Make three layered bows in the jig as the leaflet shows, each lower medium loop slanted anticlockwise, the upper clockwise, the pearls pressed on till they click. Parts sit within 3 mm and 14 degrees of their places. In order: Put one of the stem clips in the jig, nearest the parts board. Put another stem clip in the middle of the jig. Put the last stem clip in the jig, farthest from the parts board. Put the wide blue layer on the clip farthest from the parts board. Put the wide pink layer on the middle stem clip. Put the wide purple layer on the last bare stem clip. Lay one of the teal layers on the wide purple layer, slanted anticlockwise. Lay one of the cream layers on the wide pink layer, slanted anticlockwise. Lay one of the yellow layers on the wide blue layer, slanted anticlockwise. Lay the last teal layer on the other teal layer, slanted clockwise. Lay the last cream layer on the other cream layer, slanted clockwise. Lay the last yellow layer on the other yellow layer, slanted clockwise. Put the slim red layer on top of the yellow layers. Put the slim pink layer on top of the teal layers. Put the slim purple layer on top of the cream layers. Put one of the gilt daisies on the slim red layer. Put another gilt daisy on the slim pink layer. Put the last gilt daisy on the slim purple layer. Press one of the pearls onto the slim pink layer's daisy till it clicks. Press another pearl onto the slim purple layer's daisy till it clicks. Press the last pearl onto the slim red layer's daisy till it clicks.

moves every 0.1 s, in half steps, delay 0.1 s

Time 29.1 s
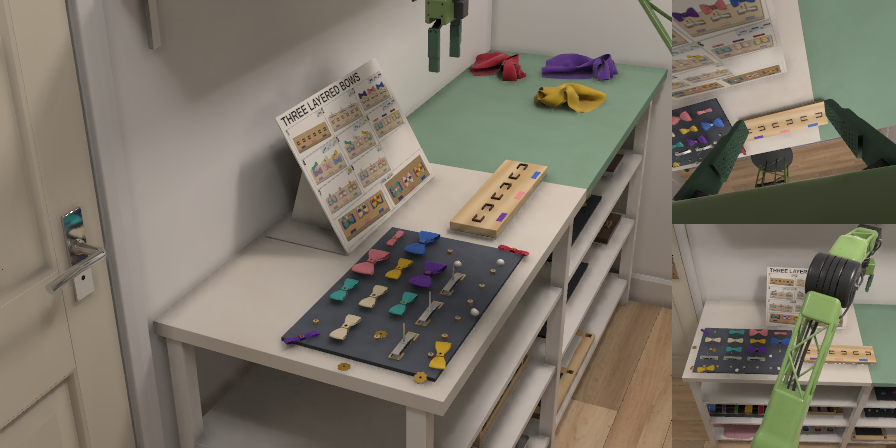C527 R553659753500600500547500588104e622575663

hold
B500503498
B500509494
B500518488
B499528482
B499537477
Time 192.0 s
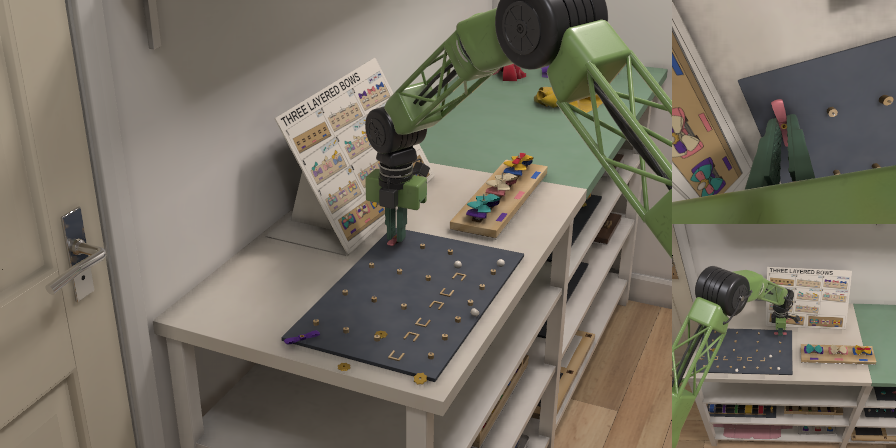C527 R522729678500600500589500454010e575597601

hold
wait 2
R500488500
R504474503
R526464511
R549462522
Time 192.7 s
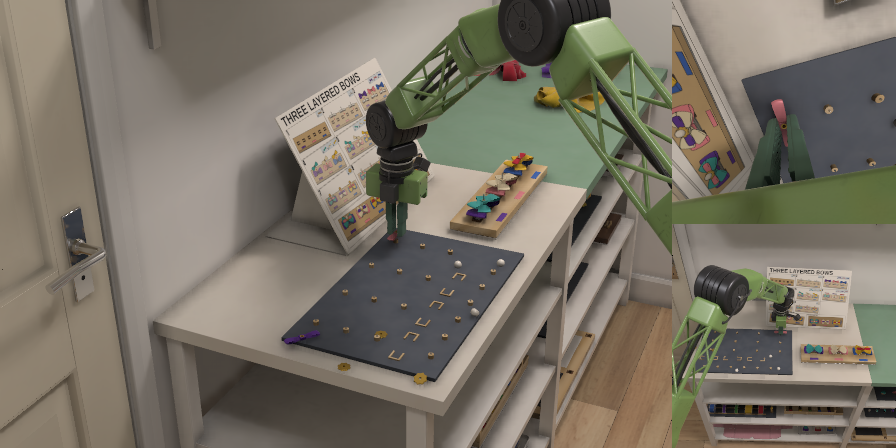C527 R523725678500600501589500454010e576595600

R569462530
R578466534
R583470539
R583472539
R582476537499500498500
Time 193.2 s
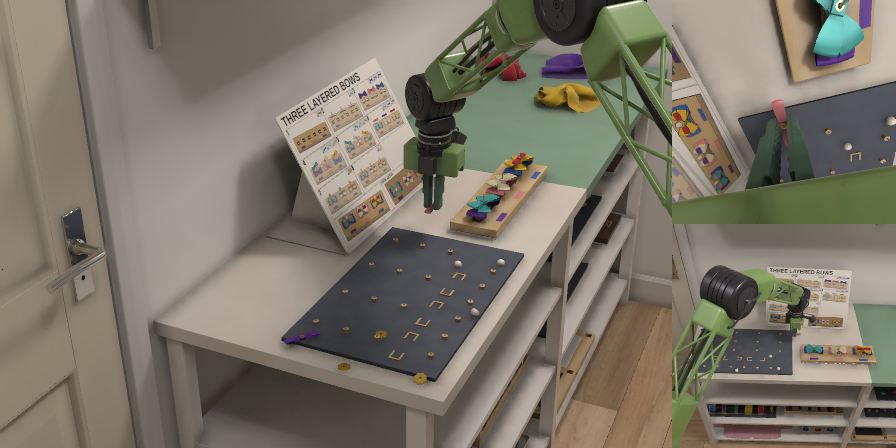C527 R543715687499600500589501454010e589589602

R582476537
R576480535
R570484532
R558492526
R544498520
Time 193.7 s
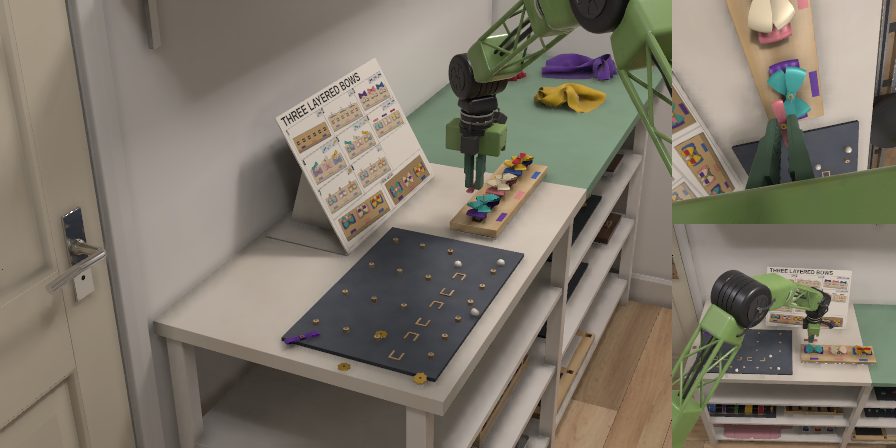C527 R564710697500600500589500454010e602586606

R529506512
R514508506
R506506504
hold
hold
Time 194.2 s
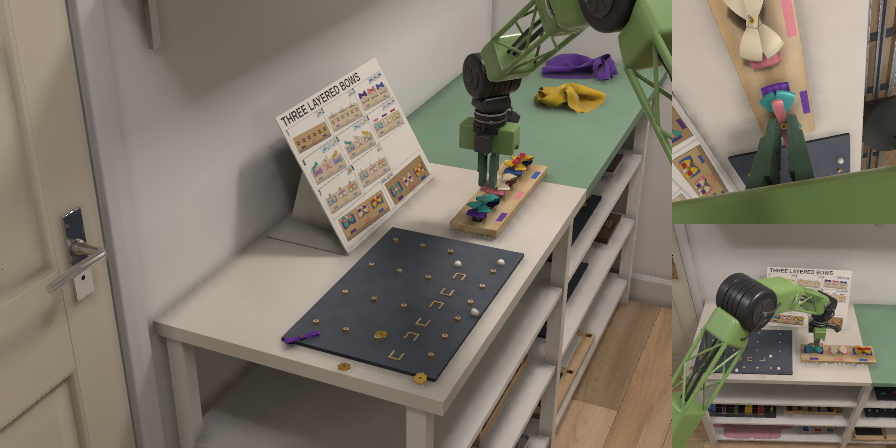C527 R570711699500600500589500454010e606587608

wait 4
R495504498
R491508496
R491510496
R494510496
R497510499
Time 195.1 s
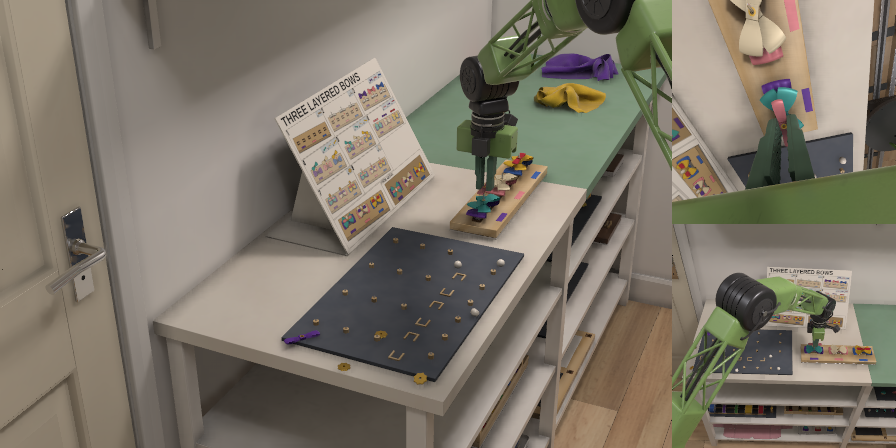C527 R568713699500600500589500454010e605587608

R498512501
R500514500
R500516500
R500518500
R500518500
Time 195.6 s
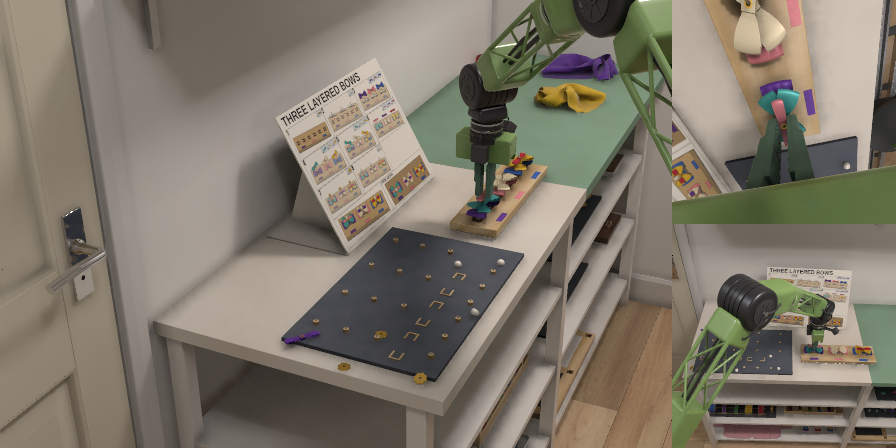C527 R568717699500600500589500454010e604589609

R500512500
hold
hold
hold
R500500500500500500510
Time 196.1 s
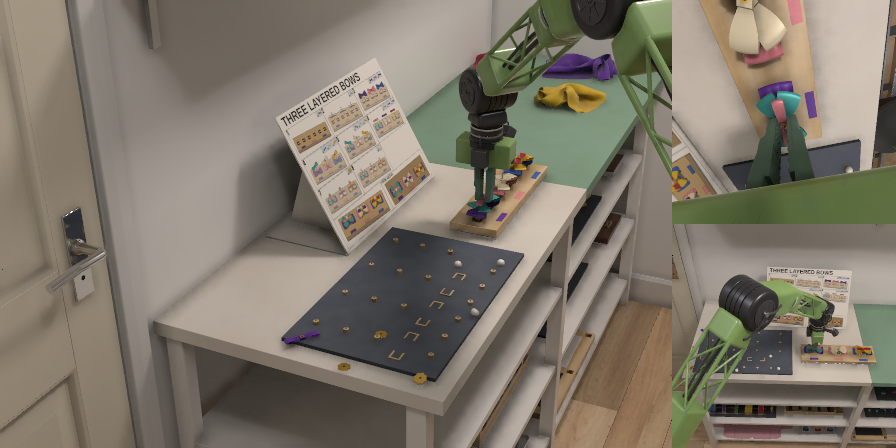C527 R568719699500600500589500454010e604590610

R500500500500500500508
hold
hold
hold
hold
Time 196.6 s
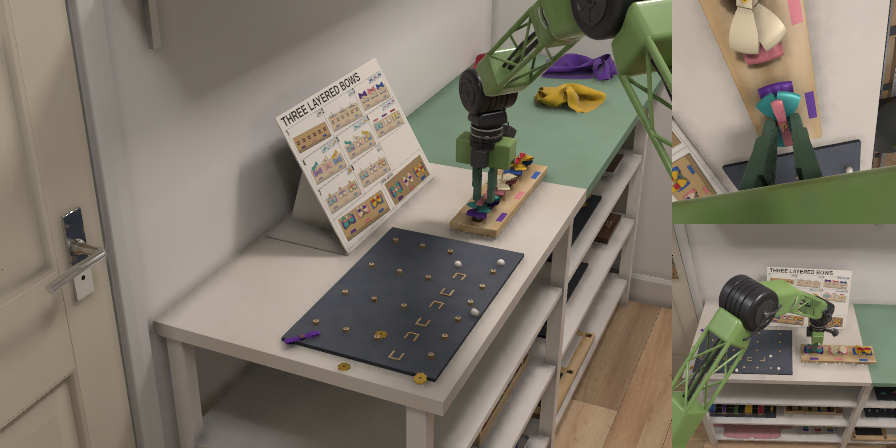C527 R568719699500600500589500454018e604590610

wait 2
R500480500
R495462496
R475462472500506500500
R452478446500510500500
R436488427500512500500
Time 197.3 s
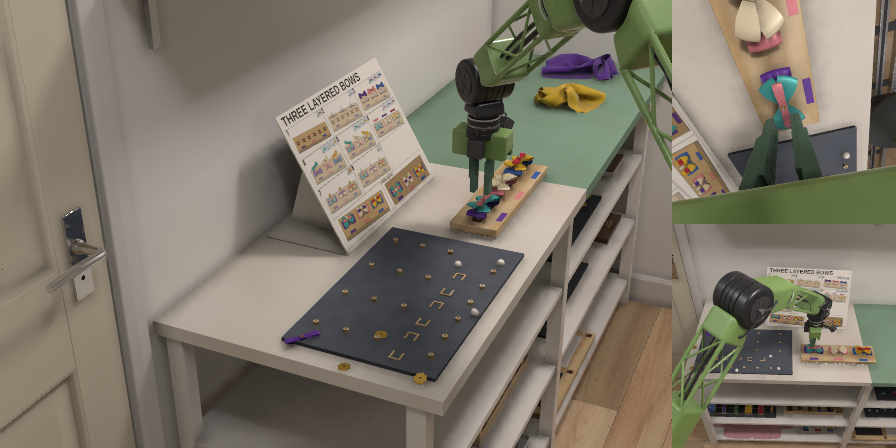C527 R564712694500600500587500451018e603586607

R432496420500514500500
R430504419498516501500
R429504417498516501500
R429508417500514500500
R427508418500514500500
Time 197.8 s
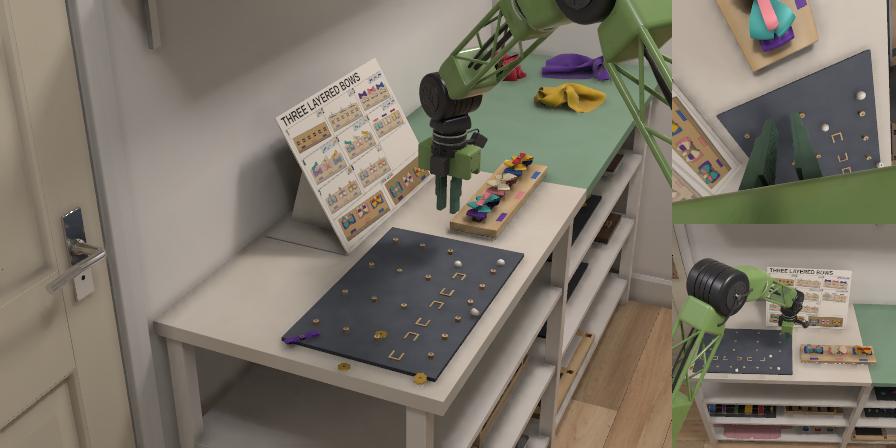C527 R545712672500600500580500440018e593579594

R429506417498514501500
R430508419498514501500
R430506419500514500500
R429506417500514500500
R429506417498514501500
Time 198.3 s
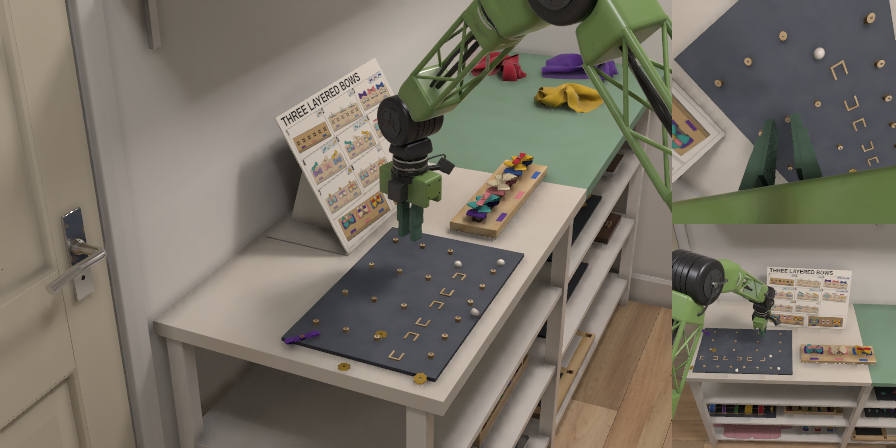C527 R525714649500600500571500429018e581575582

R430506419498514501500
R430506419500514500500
R429506417500514500500
R427508418500516500500
R429508417498516501500
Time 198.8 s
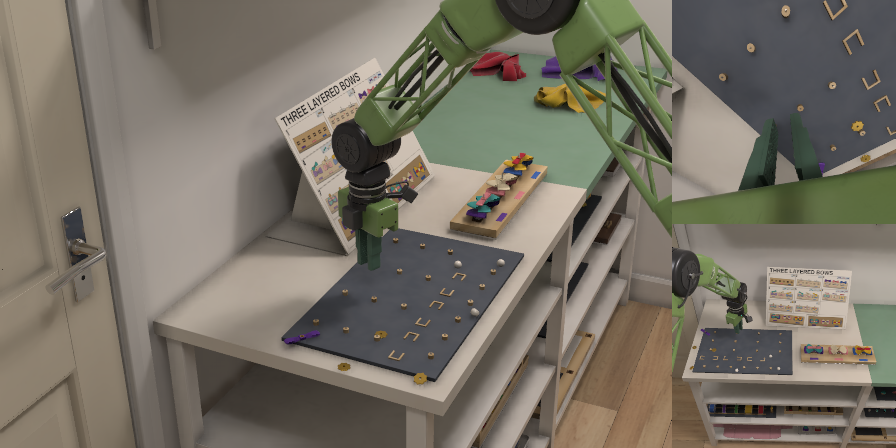C527 R506716626500600500560500420018e569574569

R429508417498514501500
R430506419500514500500
R431510423500514500500
R438512426498512501500
R447514440498510501500
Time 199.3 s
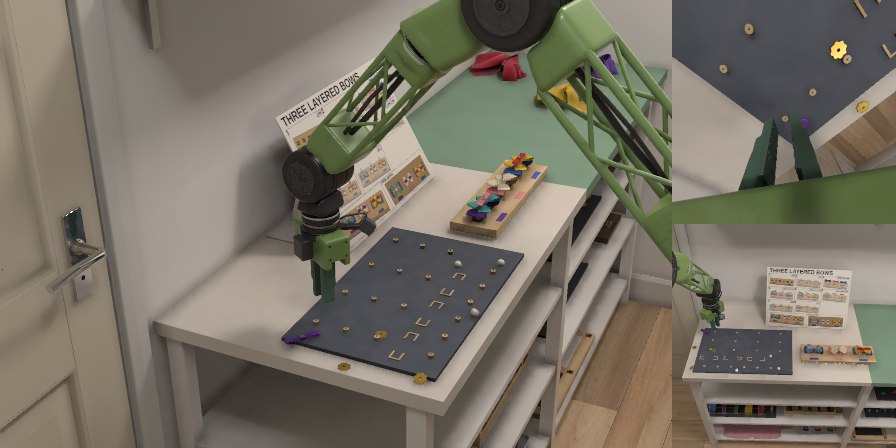C527 R486718604500600500548500412018e556576557

R458516454500508500500
R474518471501506502500
R487516484
R495508494
hold
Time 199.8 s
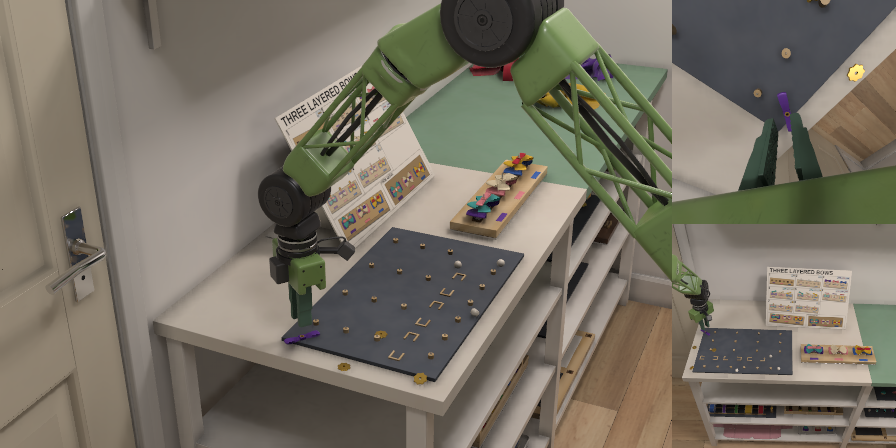C527 R478723595500600500543500410018e549579551

hold
hold
hold
R503516496499500498500
R503532492
R500534496
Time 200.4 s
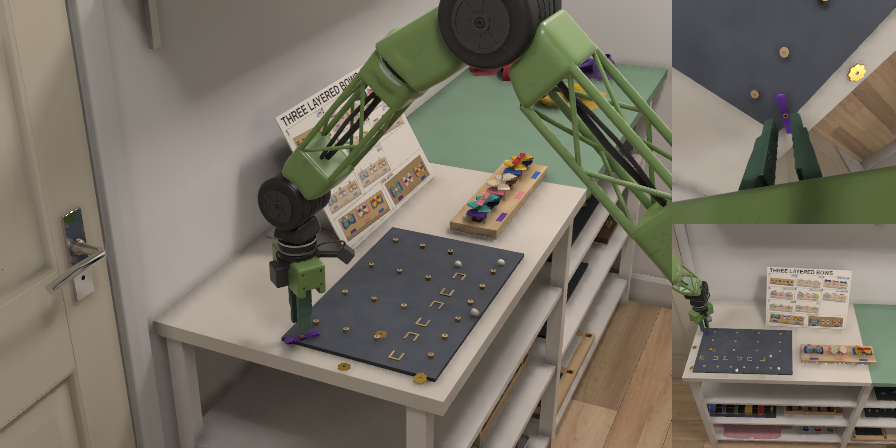C527 R478725594500600500543500410018e548579552

R502524499
R500518500
R500512500
hold
hold
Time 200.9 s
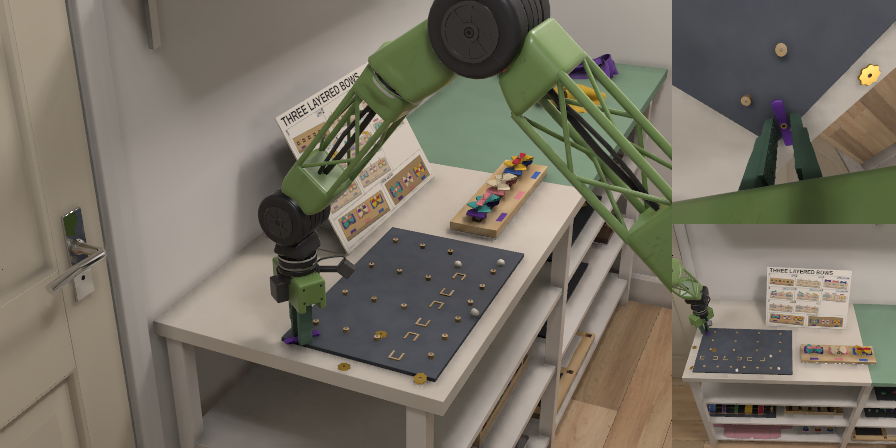C527 R478731594500600500543500410018e545583553

hold
R500500500500498500482
hold
R500500500500500500500
hold
hold
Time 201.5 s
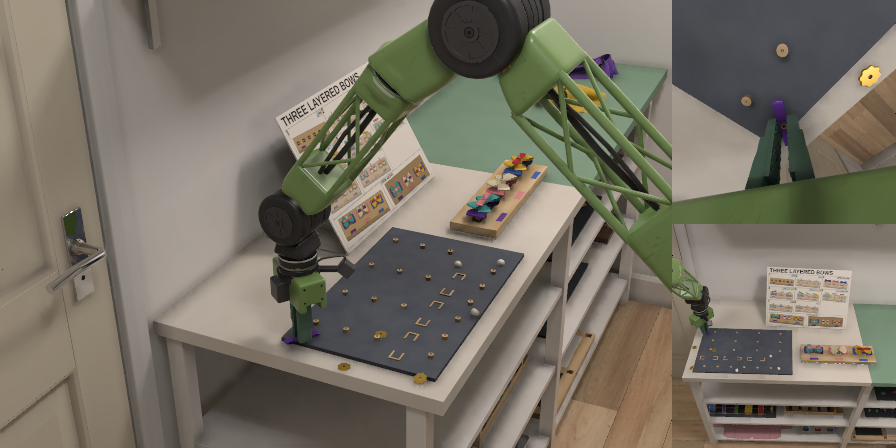C527 R478731594500600500544500410010e545583553

hold
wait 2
R500488500
R504476503
R522468525500496500500
R541468553500492500500
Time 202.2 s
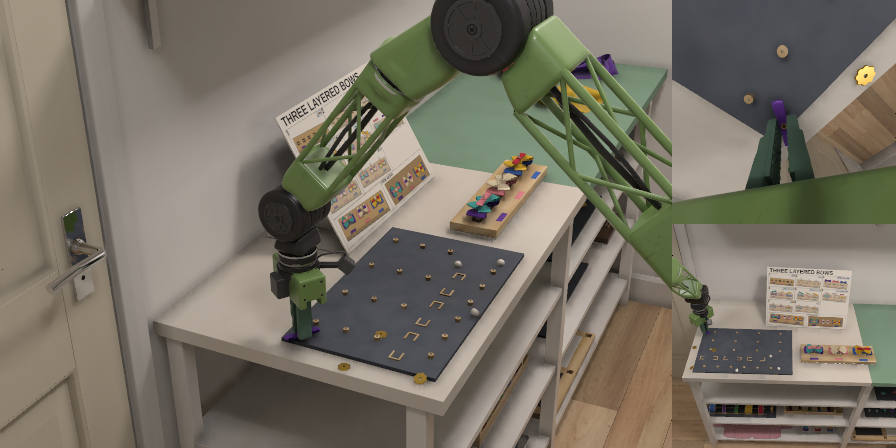C527 R479728594500600500544500410010e547581552

R557474572500490500500
R565482579500490500500
R566488581500490500500
R564488582500488500500
R565488584502488499500
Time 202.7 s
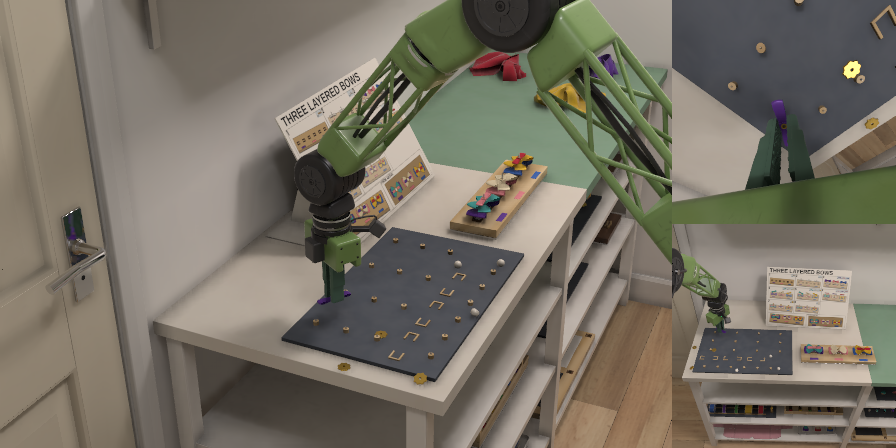C527 R494721613500600499552500414010e558577562

R567490583502488499500
R566490581500488500500
R566490581500490500500
R567490583499490498500
R565490584502488499500
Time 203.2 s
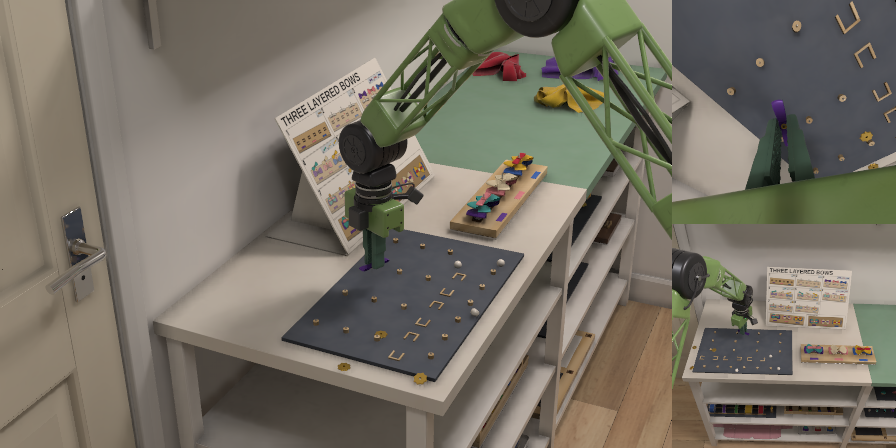C527 R512718636500600500561500421010e571576575

R564492582502488499500
R566490581500490500500
R567490583500490500500
R567490583502488499500
R564488582502488499500
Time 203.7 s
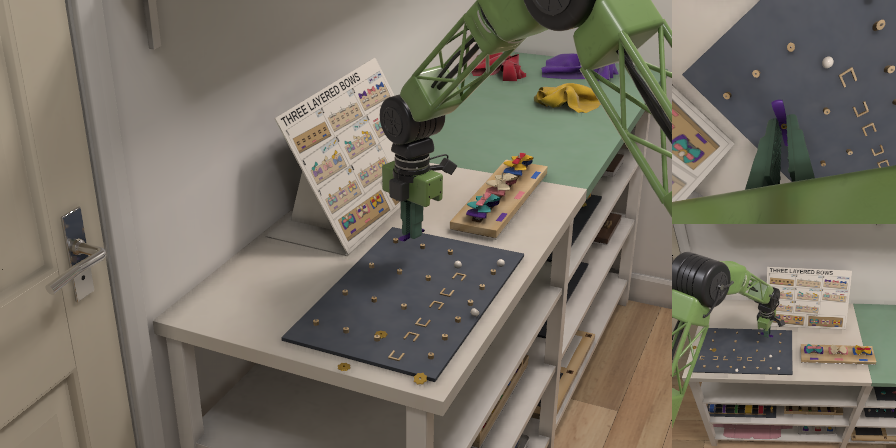C527 R531716659500600499569500428010e582578587

R564490582500490500500
R566490581500490500500
R567490583500488500500
R567490583502488499500
R565490584502490499500
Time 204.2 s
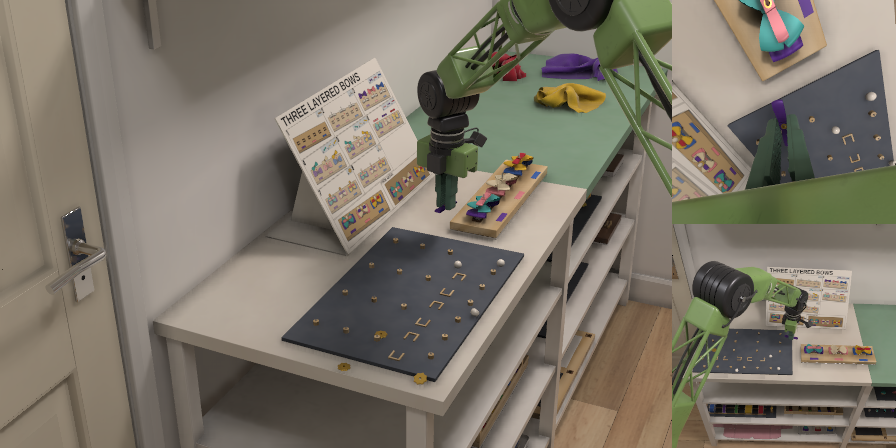C527 R549713682500600499577499436010e593583599

R564490582500490500500
R566492581500488500500
R566490581502488499500
R566490581502490499500
R562496578500490500500
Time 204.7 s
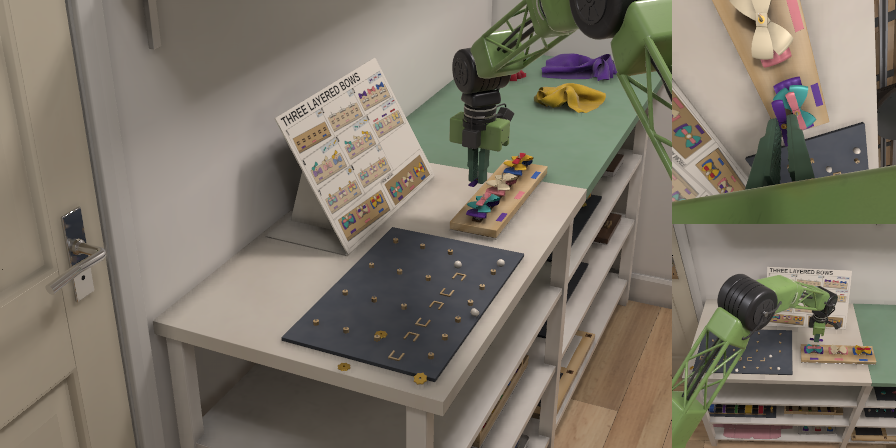C527 R567710704500600500583500445010e604590611

R558498574500490500500
R547502561502492499500
R537506546502494499500
R524512530500496500500
R514512518500498500500
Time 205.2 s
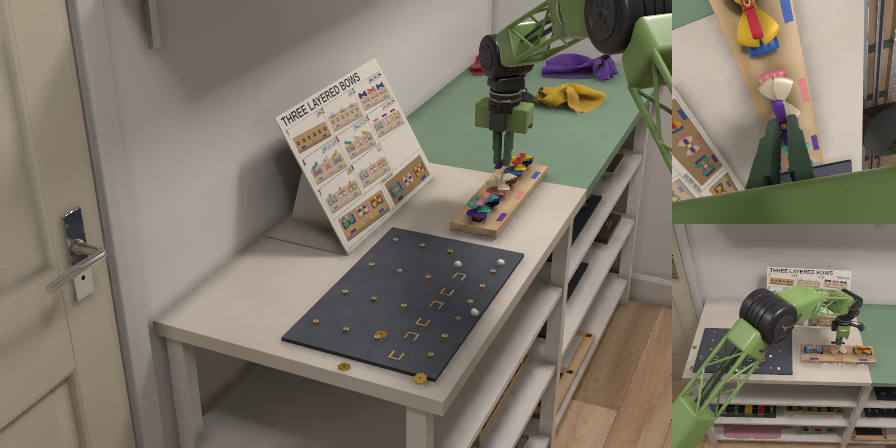C527 R581709723500600500588499452010e612600622

R505506506
hold
hold
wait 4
R495506498
R489510497
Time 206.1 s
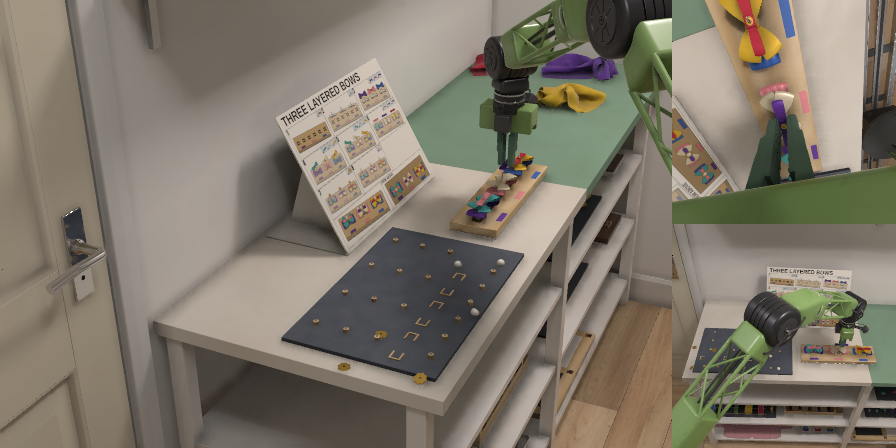C527 R583711725500600500588499453010e613602623

R489510497
R492508497
R496510500
R498512501
R500514500
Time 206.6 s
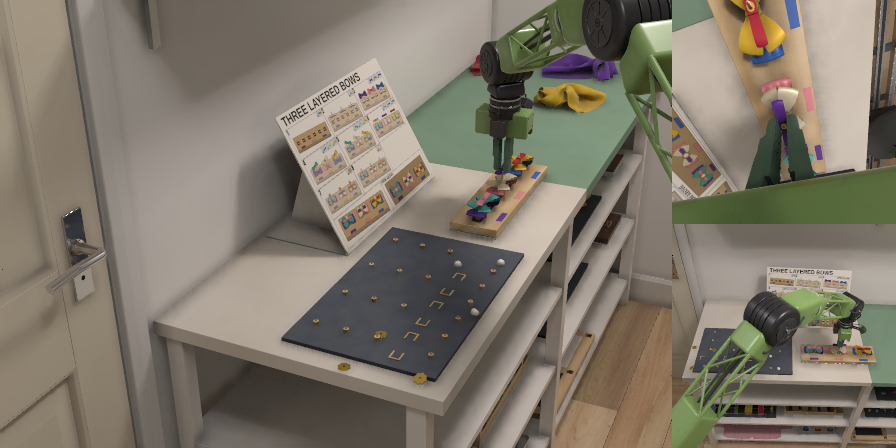C527 R581714724501600500588499453010e612603624

R502516499
R500518500
R500516500
R500510500
hold
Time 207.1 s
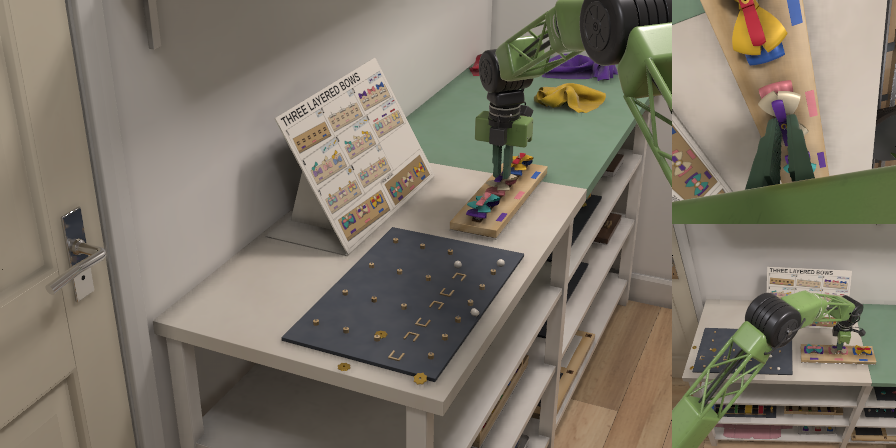C527 R581718724500600500588499453010e611605625

hold
R500500500500500500510
R500500500500500500508
hold
hold
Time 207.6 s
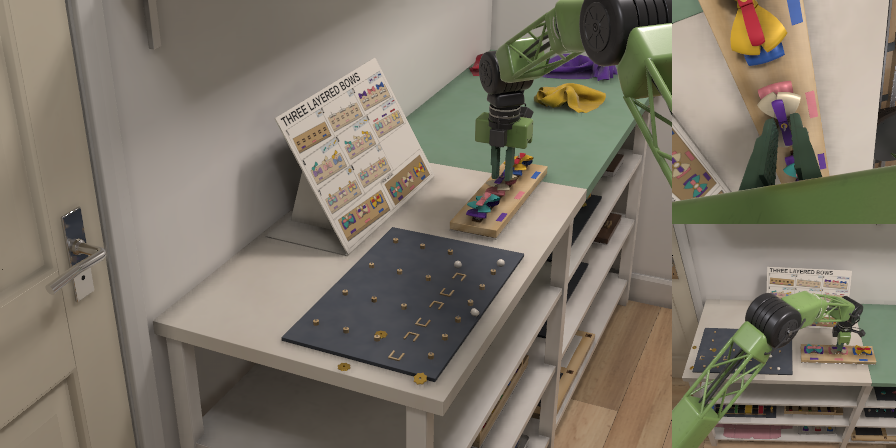C527 R581719724500600500588499453018e611605625

hold
R500492500
R500482500
R500474500
R500472500
R500480500
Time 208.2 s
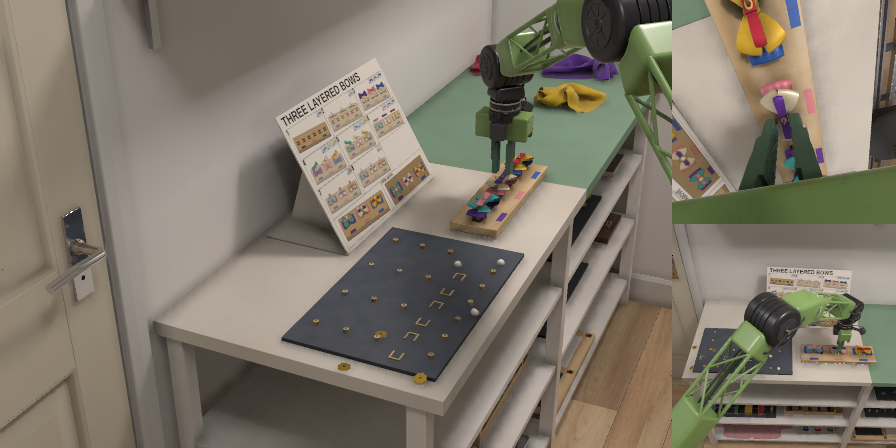C527 R581714724500600500588499453018e612604624

hold
R500502500
hold
R497498495500498500510
R484492472
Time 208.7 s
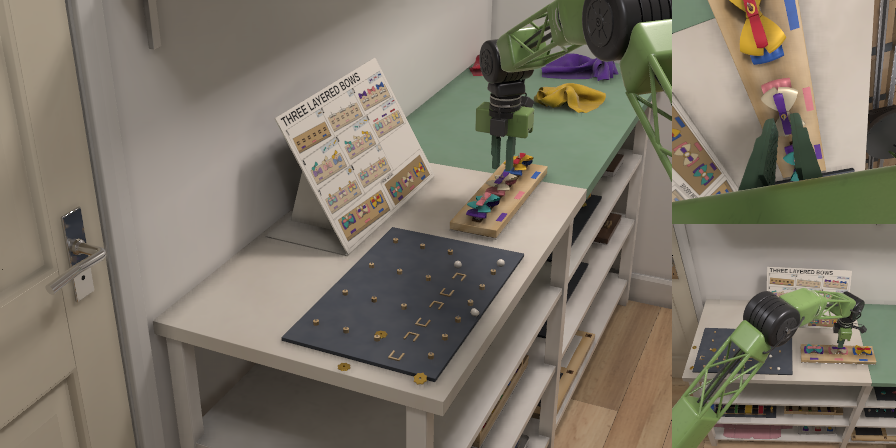C527 R581713724500600500588499453018e612602623

R470484446
R459486424
R453496412500498500500
R447504406
R449504405
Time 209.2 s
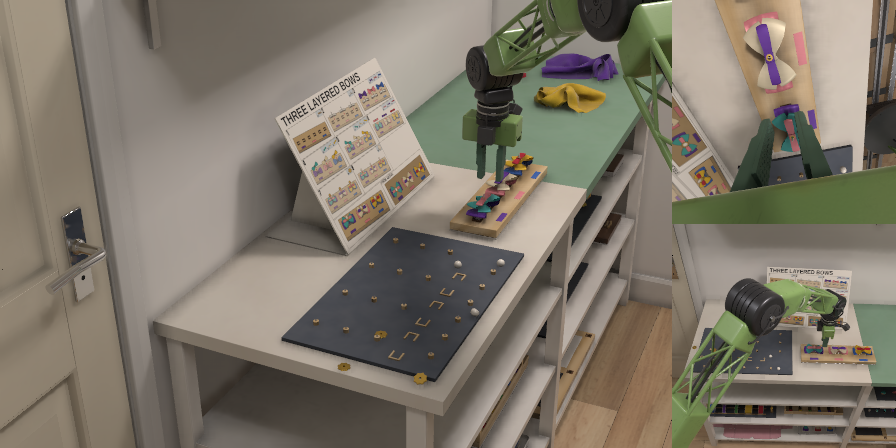C527 R571711706500600500589500454028e607592613

R449504405
R447506406498498501500
R449506405
R449506405500498500500
R447506406
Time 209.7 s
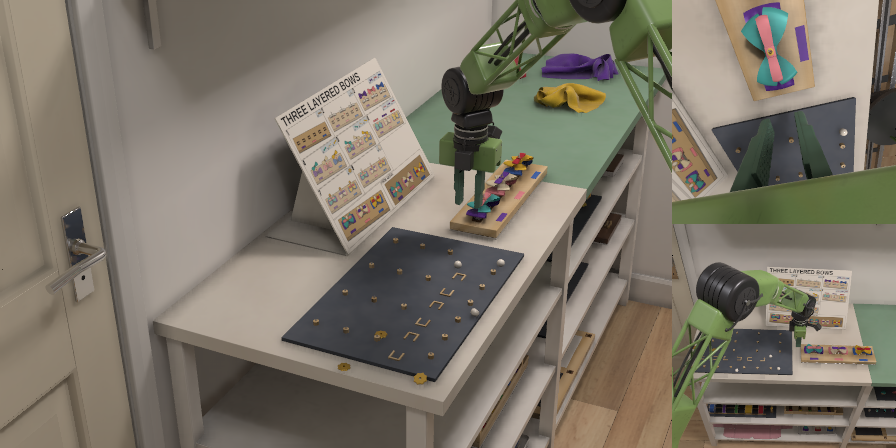C527 R557712679500600500589500455028e599580598

R448506407498498501500
R450506407
R449506405
R447506406500498500500
R447506406
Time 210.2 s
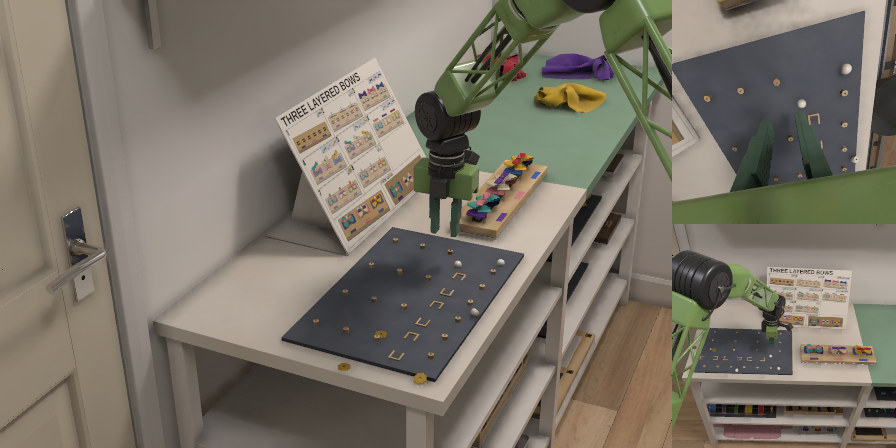C527 R543714653500600500590500457028e590572584

R447506406498498501500
R449506405
R450508407
R449506405500498500500
R447506406
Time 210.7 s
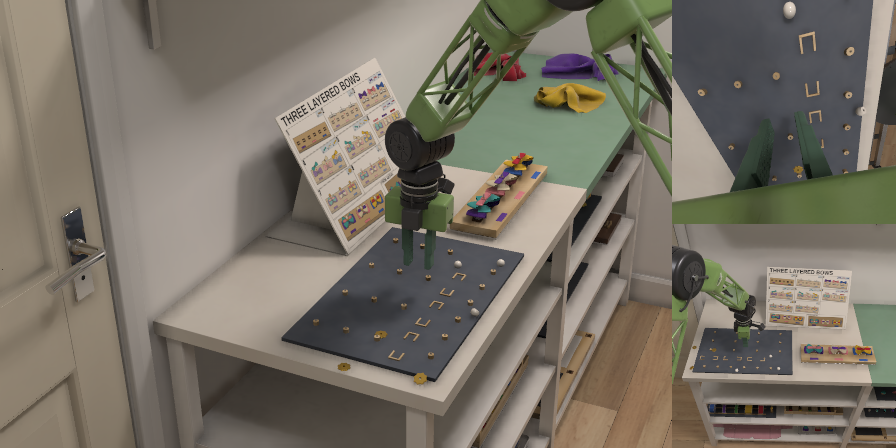C527 R528716627500600500591500458028e581567570

R450508407
R450510411498498501500
R453512416
R462514430
R473516447
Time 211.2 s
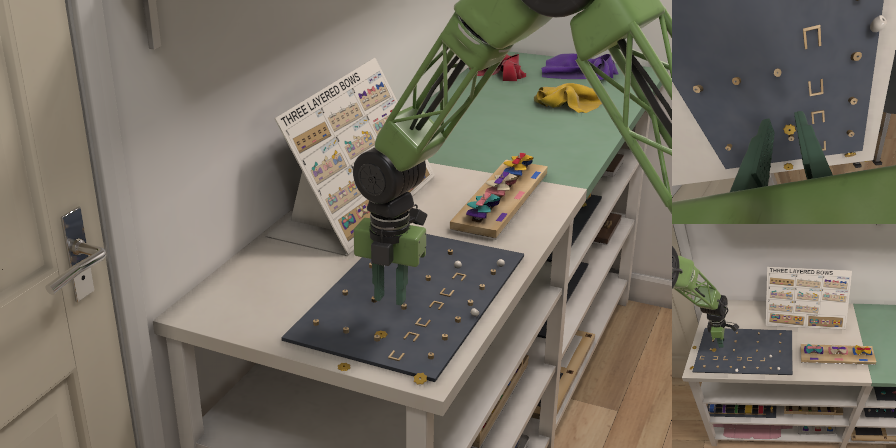C527 R515719602500600500591500459028e571565557

R483516466
R490514480500498500500
R496510493
hold
R500500500
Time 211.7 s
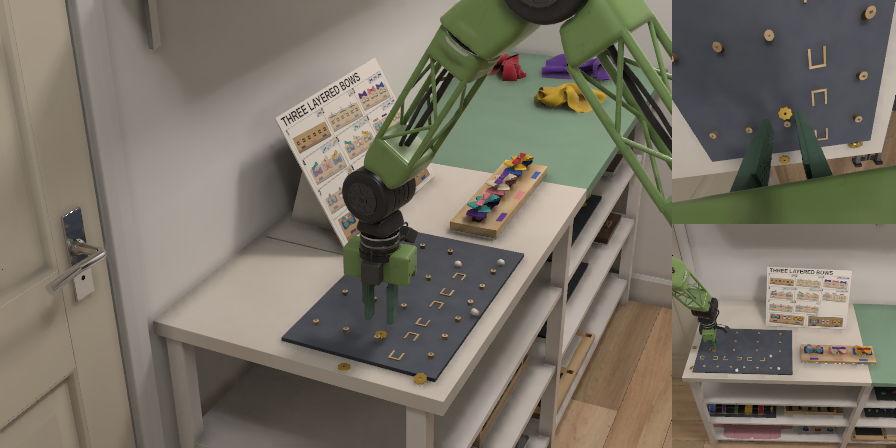C527 R511722595500600500592500460028e566566553

hold
hold
hold
R502518499
R501534497498498501500
R499534498
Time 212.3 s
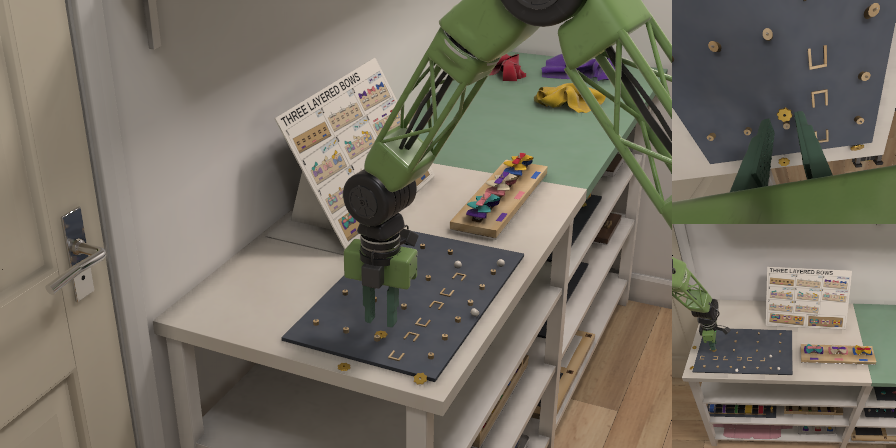C527 R511725595500600500592500460028e566567554

R500522500
R500516500
R500512500
hold
R500502500
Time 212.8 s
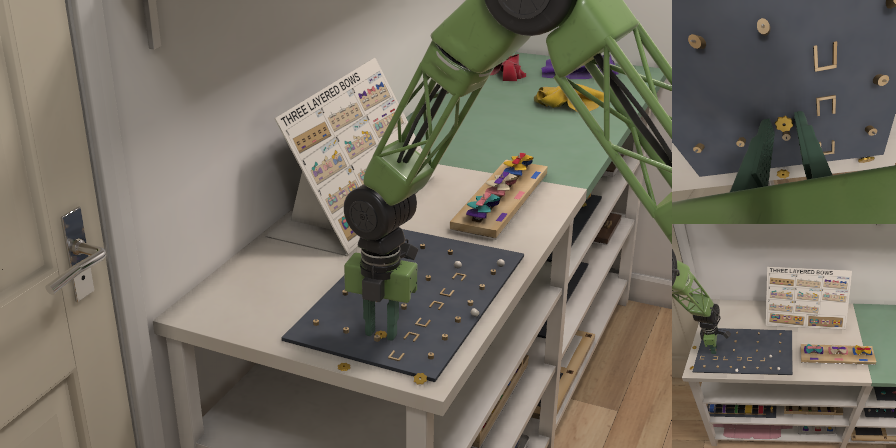C527 R511730595499600499592500461028e563571556

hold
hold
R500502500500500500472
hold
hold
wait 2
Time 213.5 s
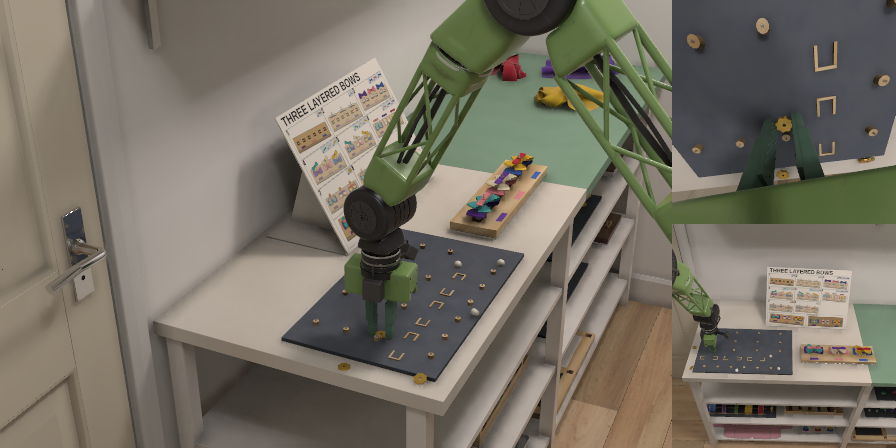C527 R511730595500600499592500461020e563571556

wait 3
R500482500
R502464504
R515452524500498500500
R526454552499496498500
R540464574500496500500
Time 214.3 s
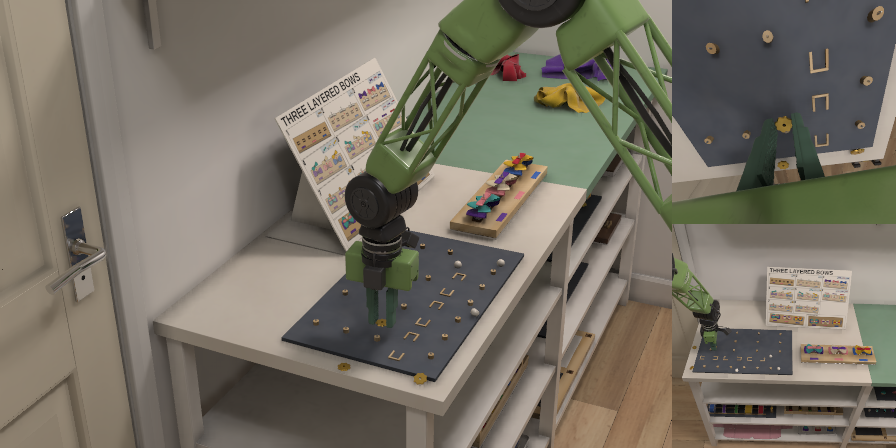C527 R513724597499600500592500462020e567567555

R546478586500496500500
R549486592500494500500
R549490592500494500500
R549492592502494499500
R550494593502496499500
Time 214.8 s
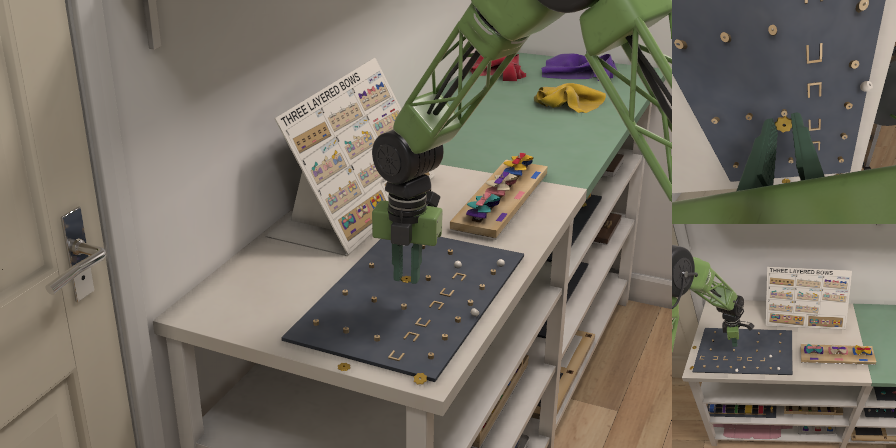C527 R525717620499600499594500466020e578566566

R550494593502496499500
R550494593500494500500
R549494592500494500500
R549492592502496499500
R549492592502496499500
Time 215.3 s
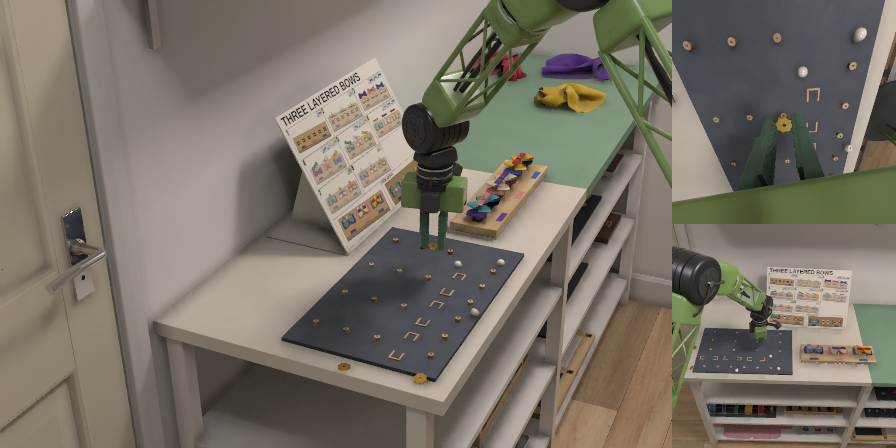C527 R539715646499600499596500471019e587571580

R549492592500494500500
R548494594500494500500
R549494592502496499500
R549492592502496499500
R549494592501494502500
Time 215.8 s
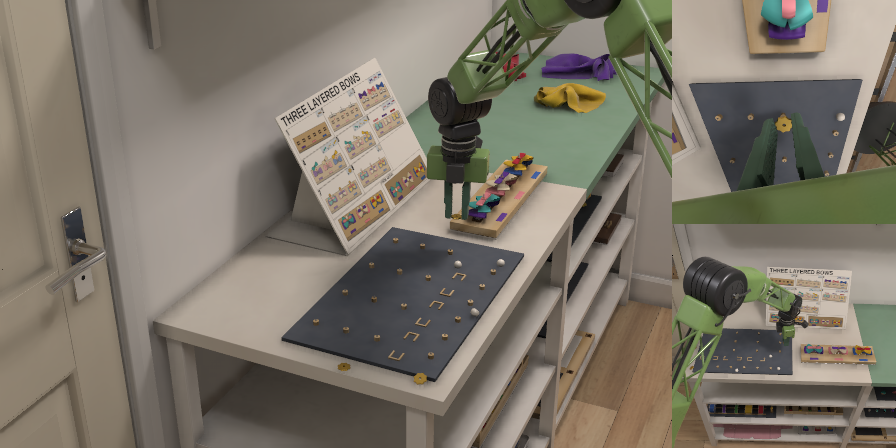C527 R552713672500600499597500476019e596577593

R550496593501494502500
R549492592502496499500
R547494593502496499500
R549494592500494500500
R552494593500494500500
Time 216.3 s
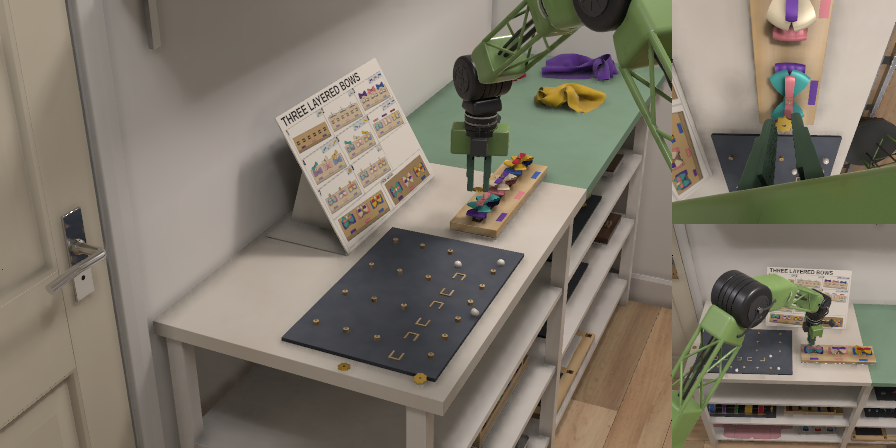C527 R566711698500600499598500480019e604587607

R549494592502496499500
R547494593502496499500
R550494593502494499500
R550496593501494502500
R549494592501494502500
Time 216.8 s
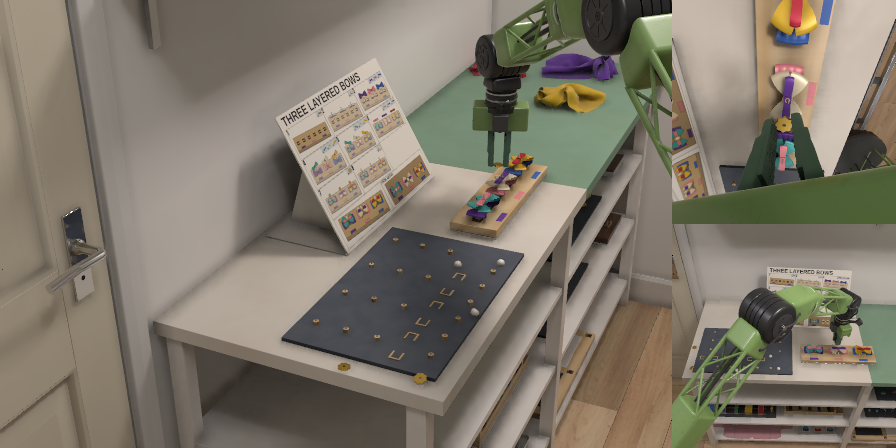C527 R580709723500600499599500486019e611601622

R545498587
R544502581502496499500
R536506567502496499500
R527510553
R516512535500498500500
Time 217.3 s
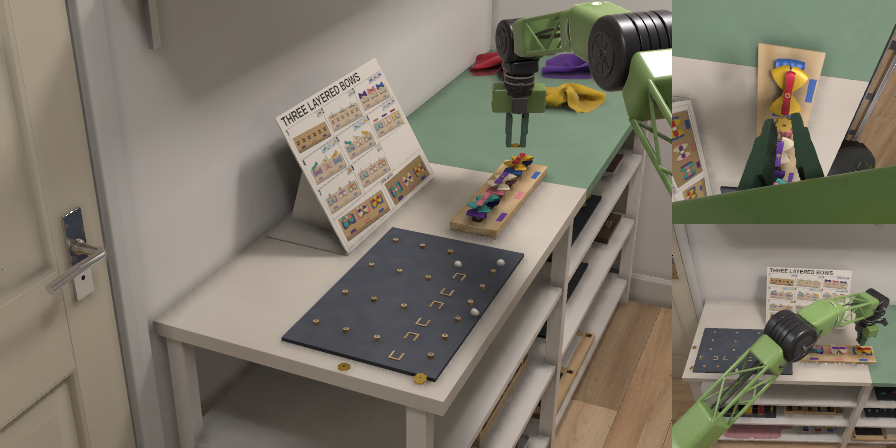C527 R592709746500600499599500490019e618621637

R509514518500498500500
R504508507
hold
hold
hold
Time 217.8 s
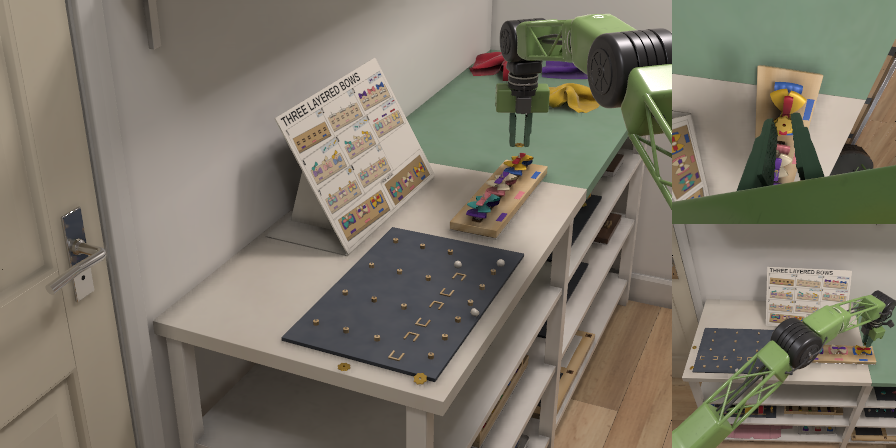C527 R595711751500600499600500491019e619628641

hold
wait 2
R500504496
R500508491
R499508494
R500510496
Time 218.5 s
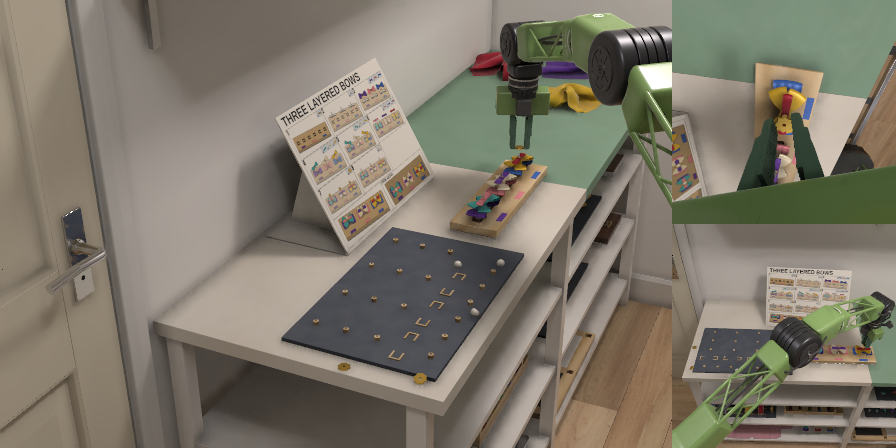C527 R595712750500600499600500491019e619627640

R499512498
R499510498
R500514500
R500514500
R500514500
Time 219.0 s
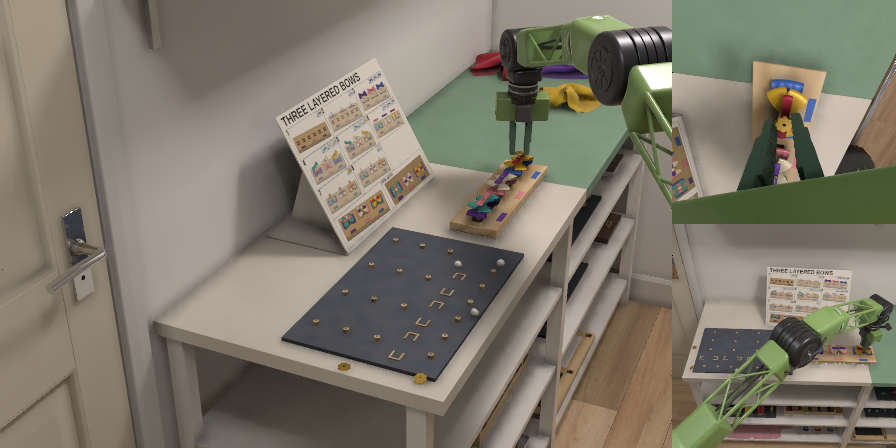C527 R595715750500600499600500491019e619627640

R500510500
hold
hold
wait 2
R500500500500500500510
R500500500500500500508
